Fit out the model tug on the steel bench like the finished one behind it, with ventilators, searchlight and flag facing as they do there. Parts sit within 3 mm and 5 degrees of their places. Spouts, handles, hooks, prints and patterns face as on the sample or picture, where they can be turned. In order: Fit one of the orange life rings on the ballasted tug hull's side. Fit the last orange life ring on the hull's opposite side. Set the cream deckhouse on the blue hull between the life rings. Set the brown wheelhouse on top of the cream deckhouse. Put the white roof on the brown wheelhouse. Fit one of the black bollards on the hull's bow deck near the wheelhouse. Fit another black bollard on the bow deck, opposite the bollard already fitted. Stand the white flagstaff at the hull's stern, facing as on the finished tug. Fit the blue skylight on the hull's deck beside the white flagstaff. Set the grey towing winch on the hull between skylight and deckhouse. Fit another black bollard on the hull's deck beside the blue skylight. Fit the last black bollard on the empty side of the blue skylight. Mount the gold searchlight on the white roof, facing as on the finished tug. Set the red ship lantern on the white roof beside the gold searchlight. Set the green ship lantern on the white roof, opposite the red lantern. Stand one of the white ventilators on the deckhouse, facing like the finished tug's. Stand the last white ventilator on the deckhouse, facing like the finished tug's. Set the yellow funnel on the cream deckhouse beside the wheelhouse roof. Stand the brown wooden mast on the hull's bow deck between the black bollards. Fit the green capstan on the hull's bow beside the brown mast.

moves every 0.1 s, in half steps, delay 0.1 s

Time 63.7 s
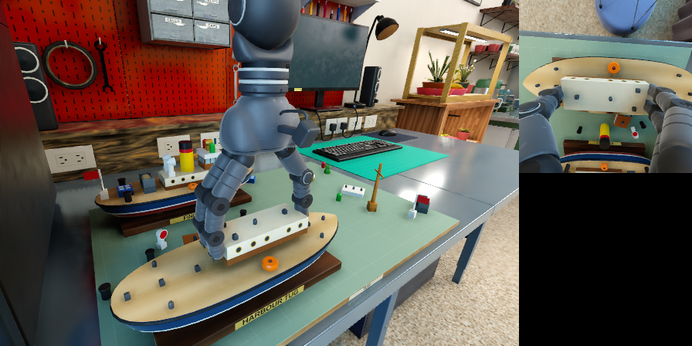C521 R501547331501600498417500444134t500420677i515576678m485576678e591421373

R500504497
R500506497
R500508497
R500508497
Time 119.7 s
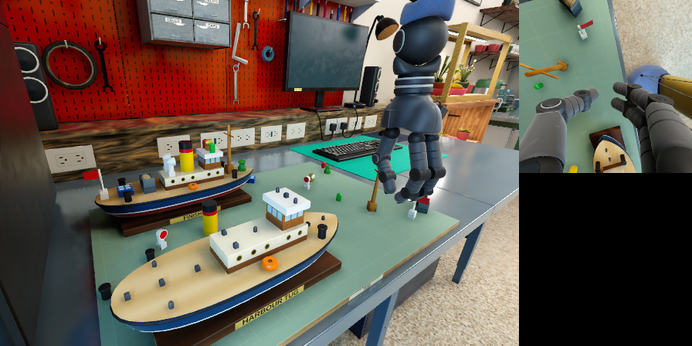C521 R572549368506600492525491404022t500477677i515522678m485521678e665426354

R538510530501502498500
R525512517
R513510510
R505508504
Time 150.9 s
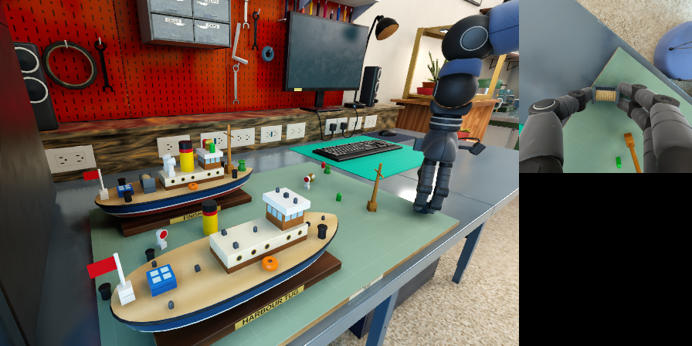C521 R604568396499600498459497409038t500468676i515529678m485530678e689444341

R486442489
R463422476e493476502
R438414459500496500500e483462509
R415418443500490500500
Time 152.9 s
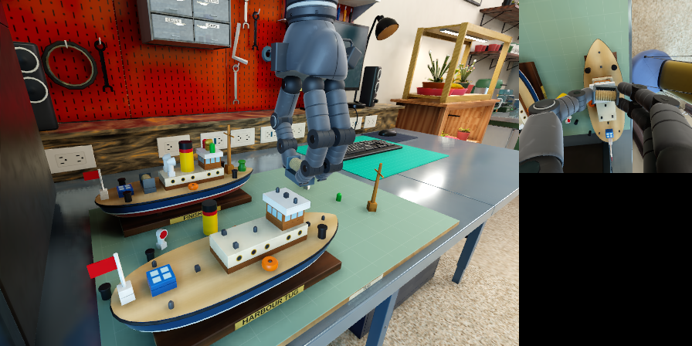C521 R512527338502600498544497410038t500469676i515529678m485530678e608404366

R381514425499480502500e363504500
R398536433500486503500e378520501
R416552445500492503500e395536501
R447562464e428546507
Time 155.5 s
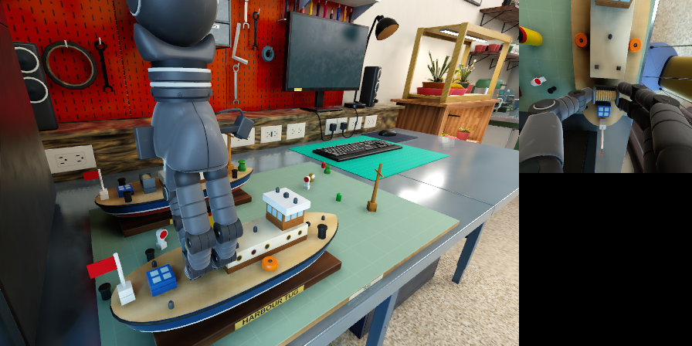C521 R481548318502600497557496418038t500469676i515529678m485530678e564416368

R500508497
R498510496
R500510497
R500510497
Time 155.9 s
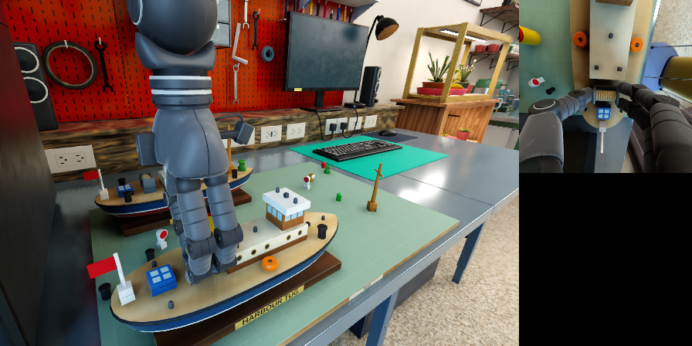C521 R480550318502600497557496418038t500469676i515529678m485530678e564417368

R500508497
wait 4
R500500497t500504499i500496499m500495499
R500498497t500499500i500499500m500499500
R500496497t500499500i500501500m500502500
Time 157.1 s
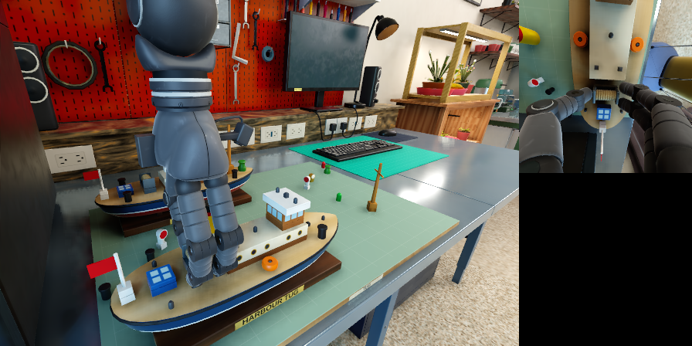C521 R481550318502600497557496418045t500465676i515533678m485533678e564418368

R500464497i500502500e508476493
R498464496t500499500i500502500e511480496
R500470497e511486496
R498478499
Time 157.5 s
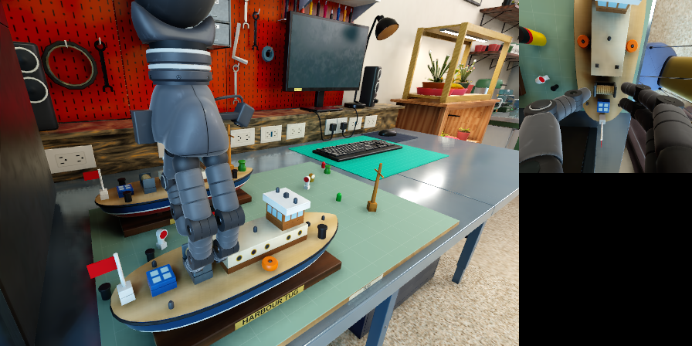C521 R481544318502600497557496418051t500463676i515536678m485537678e565413367

R498484499
hold
hold
hold
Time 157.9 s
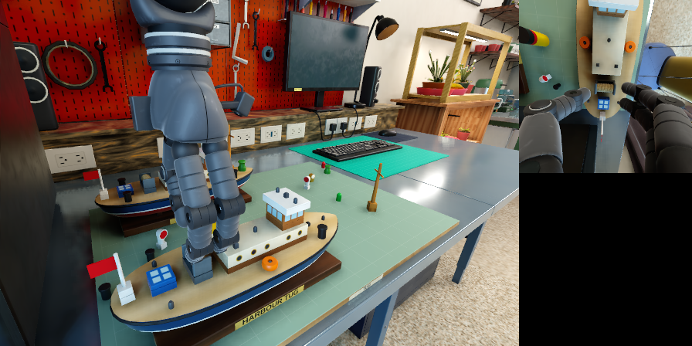C521 R481541318502600497557496418051t500463676i515536678m485537678e566411367

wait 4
R498492496t500508500i500492500m500491500
R494484498t500511500i500488500m500488500
R480478500500504500500t500511500i500488500m500488500
R460478502500508500500t500501500i500499500m500498500
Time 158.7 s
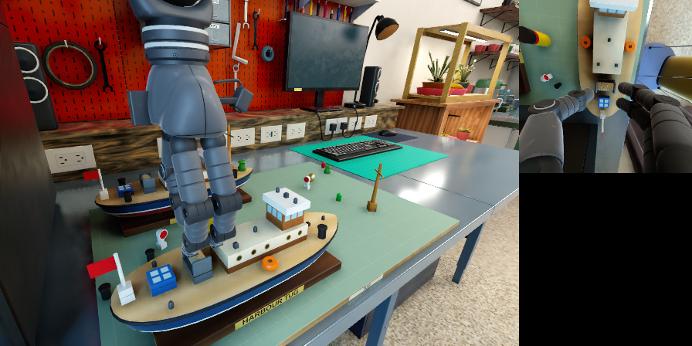C521 R480539318502600497557496418035t500471676i515528678m485528678e566410366

R439484503500522497500t500507498i500494498m500493498
R424492506500536497500t500501500i500499500m500498500
R414500509500550497500t500508498i500493499m500493498e437518489
R410506511500560497500t500512496i500490497m500490497e435526489
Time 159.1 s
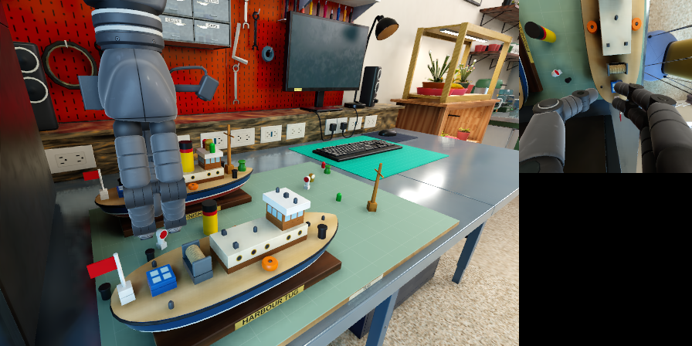C521 R467537320503600496540495409025t500476675i515524677m485523678e558410364

R413518508500564497500t500500501i500500501m500499500e435540492
R421532507500562497500t500503500i500497500m500496500e441554497
R437546506498550499500t500494503i500504502m500505502e450558499
R451560505500538500500
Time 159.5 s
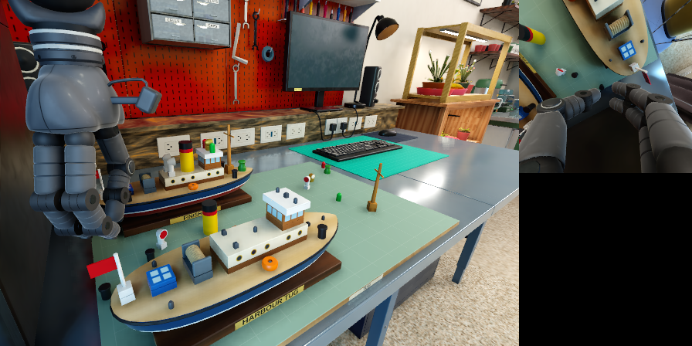C521 R449542323504600493497493400015t500481675i515519677m485518677e544417362

R470564502502520501500
R484558500502508501500
R494544498
R498532496
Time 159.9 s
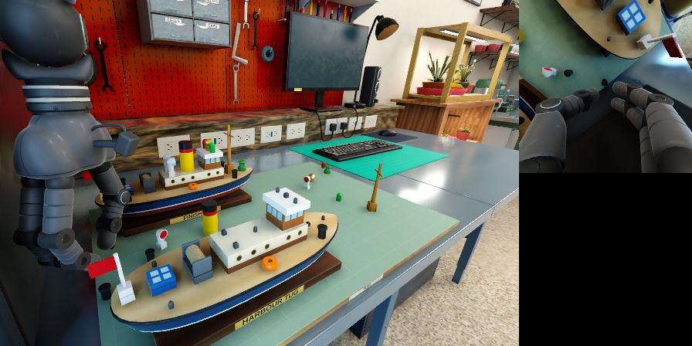C521 R444555324503600492483493402021t500477676i515521678m485521678e537428362

R498520496
R500514497
hold
R500500497
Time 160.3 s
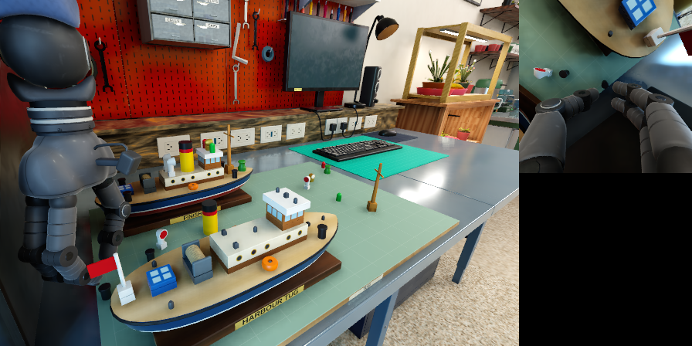C521 R444559323503600493484493402022t500477676i515521678m485521678e536432363

hold
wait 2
R500508497
R500520497
R498534496e492524501
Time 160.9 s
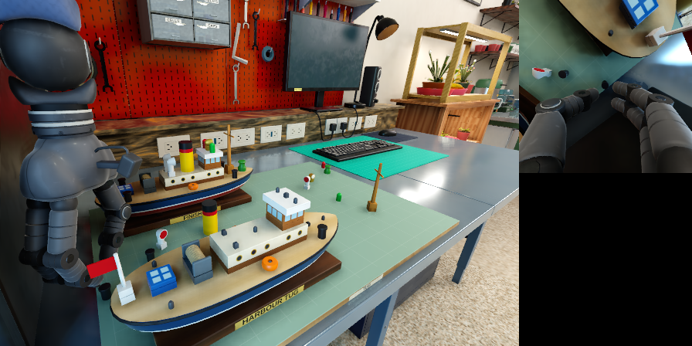C521 R444561323503600493484493402022t500477676i515521678m485521678e536433363

R497540498e492524501
R498534499
R500520497
R500506497
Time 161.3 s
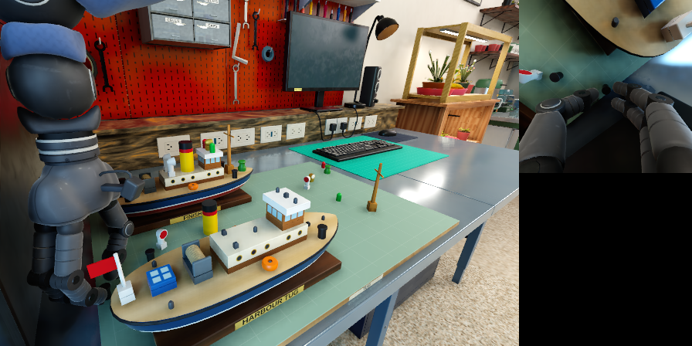C521 R443568323503600493484493402022t500477676i515521678m485521678e534437363

hold
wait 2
Rt500504500i500496500m500496500
hold
Rt500504500i500496500m500496500
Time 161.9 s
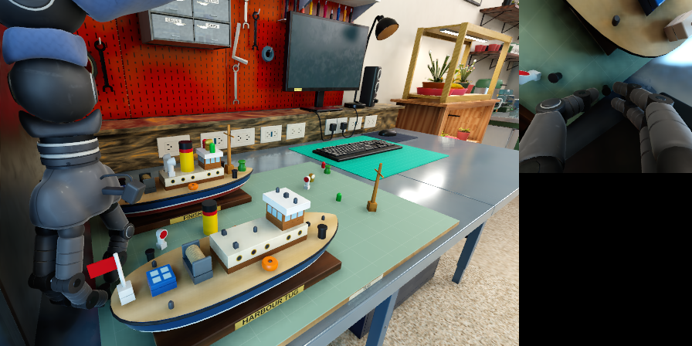C521 R443569323503600493484493402021t500478676i515521678m485521678e534438363

Rt500504500i500496500m500496500
Rt500504500i500496500m500496500
Rt500504500i500496500m500496500
Rt500499500i500501500m500496500
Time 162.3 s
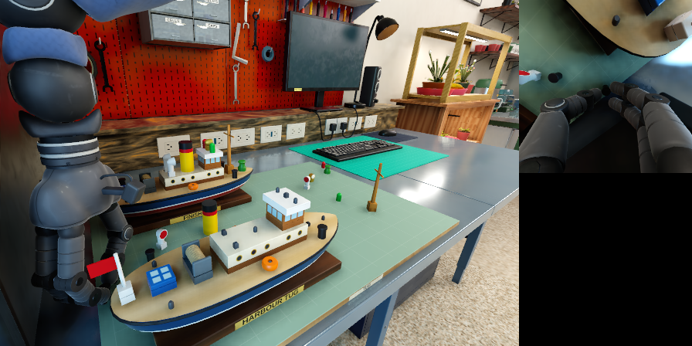C521 R443569323503600493484493402010t500483676i515516678m485516678e534438363

Rt500499500i500501500m500496500
Rm500496500
Rm500496500
Rm500496500
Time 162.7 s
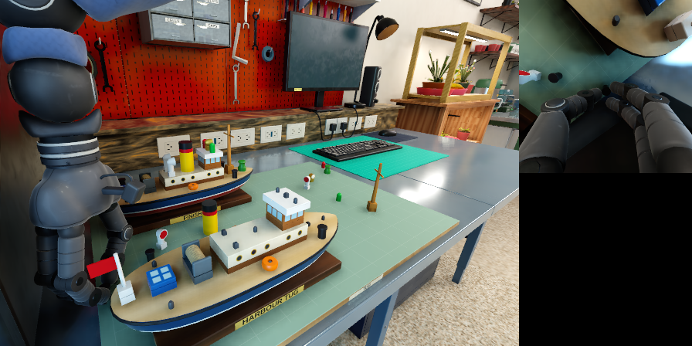C521 R443569323503600493484493402009t500483677i515517678m485511678e534438363

Rt500502500i500498500m500500499
Rt500505499i500496499m500498499
Rt500507497i500494498m500497498
Rm500497499
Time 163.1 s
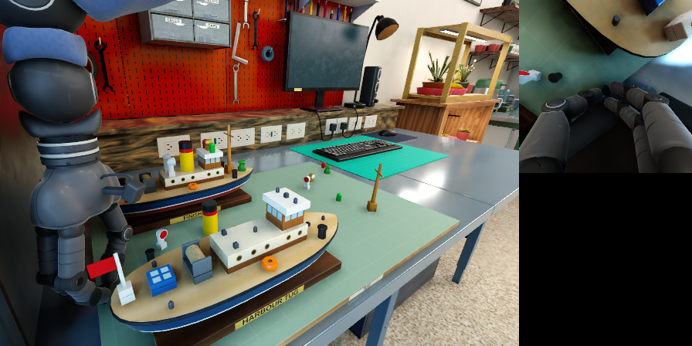C521 R443569323503600493484493402006t500484677i515516678m485509677e534438363

Rt500505498i500494498m500497499
Ri500493498
hold
hold
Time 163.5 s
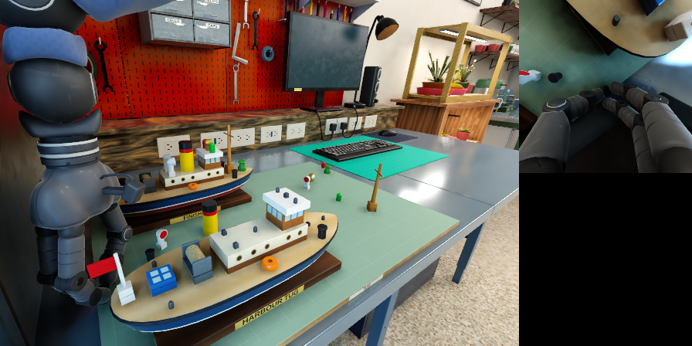C521 R443569323503600493484493402002t500486675i515516678m485506676e534438363

R500490497
R500478497
R502460497500502500500
R508444496500506500500
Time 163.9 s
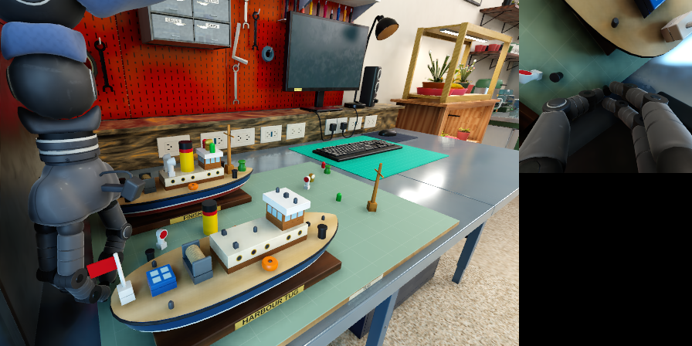C521 R443567323503600493484493402002t500486676i515515678m485505676e534437363

R521434496500524500500
R535430494500544500500e550476517
R552440492498560499500e567486525
R562450492497566500500e576494526
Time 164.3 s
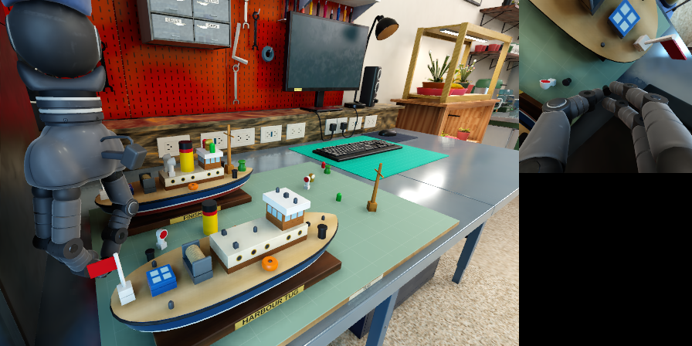C521 R448555323501600492468493406002t500486676i515515678m485505676e542431365

R562464492498558499500
R553474494500544500500
R541486494500526500500
R532494495498514499500
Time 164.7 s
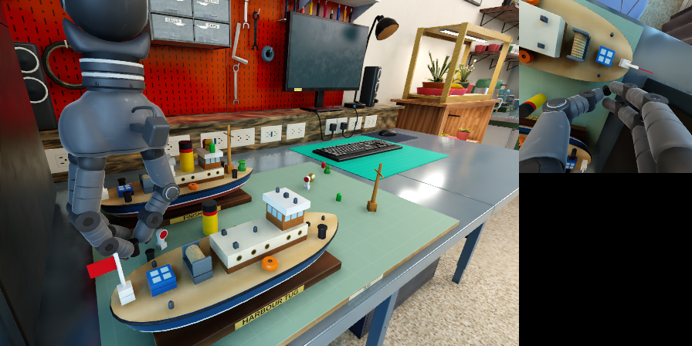C521 R460546322497600492433492426002t500486676i515515678m485505676e556429370

R522502494
R512506497
hold
hold
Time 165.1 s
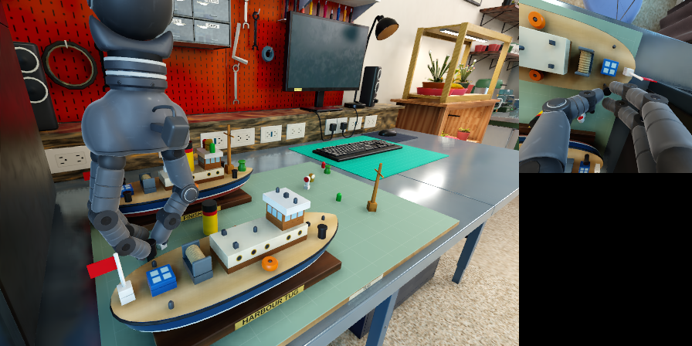C521 R465547321497600492428492431002t500486676i515515678m485505676e561430371

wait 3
R500498497
hold
hold
R500500497
R500502497
R500504497t500504499i500492497
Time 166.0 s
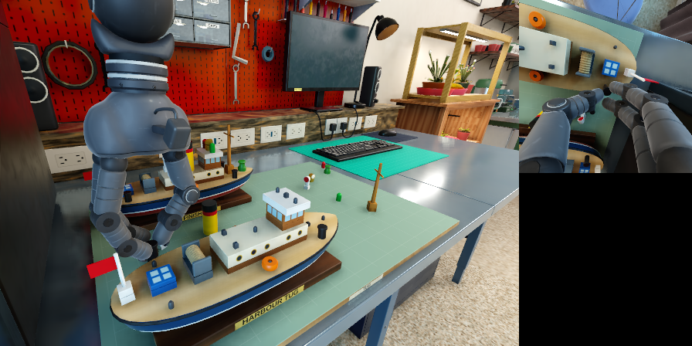C521 R465547321497600491429492431002t500486676i515515678m485505676e561431371

R500504497
R500506497
R500506497
R498506496
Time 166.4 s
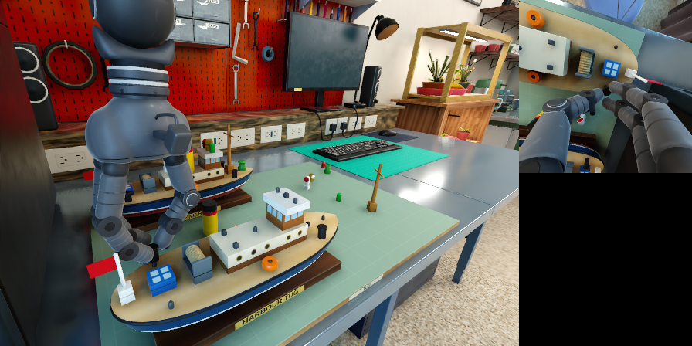C521 R465548321497600492429492431002t500485676i515515678m485505676e561432372

R498506496
R500508497
R500510497
R500510497
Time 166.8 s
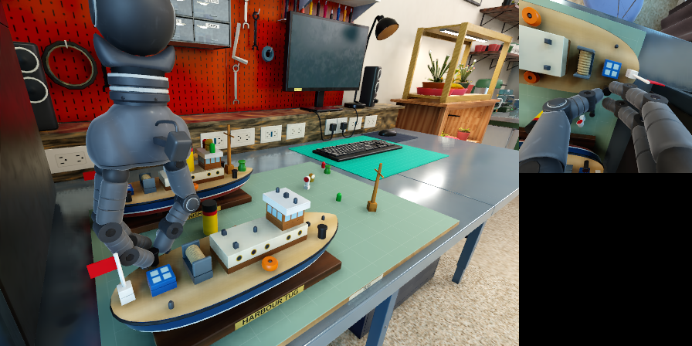C521 R465550321497600491429492430002t500485676i515515678m485505676e561433372

R500510497
hold
hold
hold
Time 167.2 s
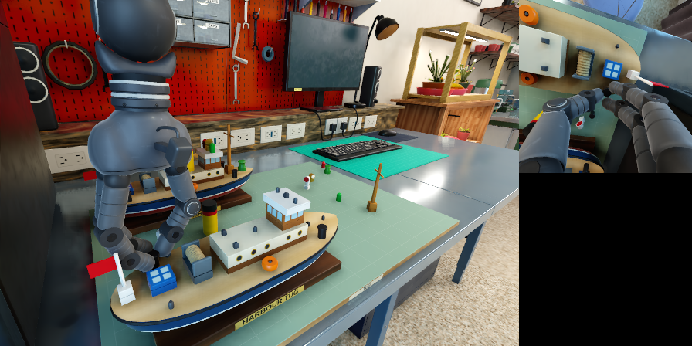C521 R465552321497600491429492430002t500486676i515515678m485505676e561434372

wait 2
R500500497t500502499i500496499
R500496497t500499500i500499500
Rt500498500i500501500m500502500
R498496499t500497500i500503500m500503500
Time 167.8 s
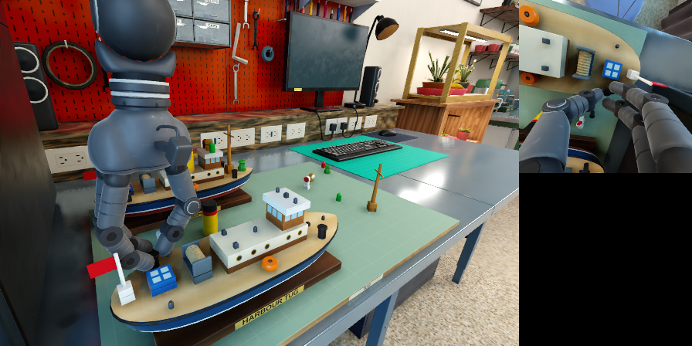C521 R465551321497600491429492431003t500485676i515516678m485505676e561434372

R498490499t500496500i500504500m500505500e507490501
R496482502t500494500i500507500m500512501
R490476510500492500500i500506500m500512502
R481476521500480500500i500502500m500510502
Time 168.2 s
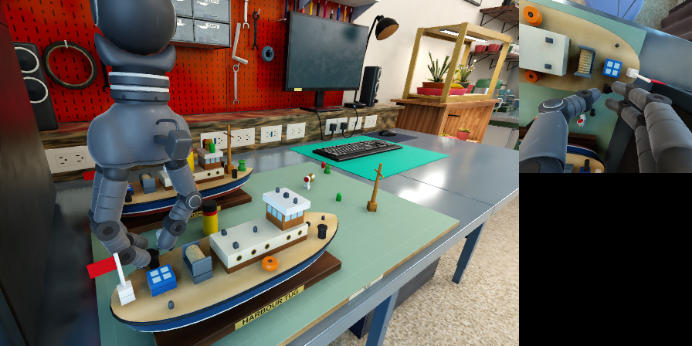C521 R465549322497600491429492430015t500479676i515521678m485513676e561432372

R477480530500458500500m500506501
R476486534500438500500
R473492537501424498500t500499500e465470483
R472496536501416498500e456464478
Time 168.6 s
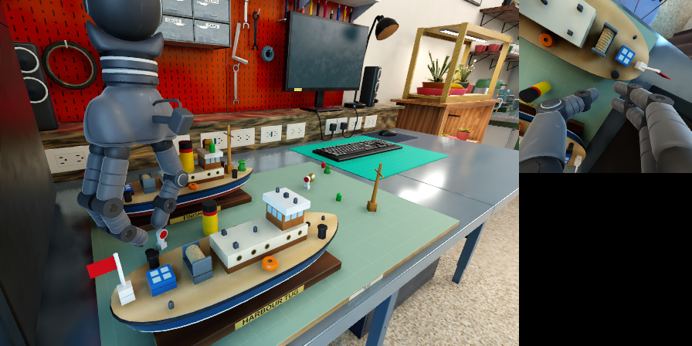C521 R460546329500600490456491411021t500478676i515522678m485521678e559428370

R470500535503410500500e453466476
R473506535502410501500e457472477
R477516533502416501500
R479522530502426501500
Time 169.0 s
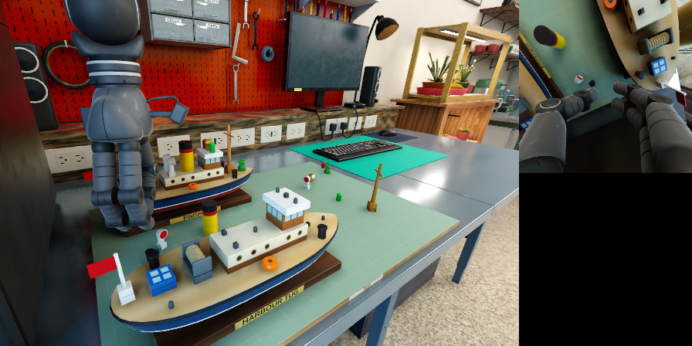C521 R455547337506600493518492402022t500477676i515522678m485521678e550421365

R483536522502444501500
R488540516502466501500
R494538508502484501500
R496530499
